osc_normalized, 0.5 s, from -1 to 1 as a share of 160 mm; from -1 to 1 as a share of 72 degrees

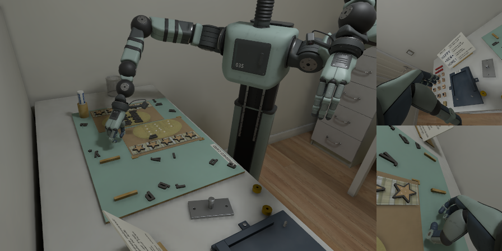R 549 -333 31, 0 1 -100, 98 19 0, 15, tips 14 21 91, 14 59 92, 5 37 62, -8 34 55. L 504 294 347, 0 0 -100, -100 0 0, 81, tips 13 10 103, 18 -89 104, 3 -89 105, -11 -90 102. Base. Camera 1115 298 584, -75 -43 -50, -52 85 5

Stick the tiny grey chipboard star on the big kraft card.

[0.401, -0.268, 0.003, 0.001, -0.002, -0.404, 0.64, 0.000, 0.000, 0.000, 0.000, 0.000, 0.000, 0.000, 0.000, 0.000, 0.000, 0.000, 0.000, 0.001, 0.002, -0.001, 0.000, 0.000, 0.000, -1.00, 0.000, 0.000, 0.000, 0.000, 0.000, 0.000, 0.000, 0.000, 0.000, 0.000, 0.000, 0.000, 0.000, 0.000, 0.000]
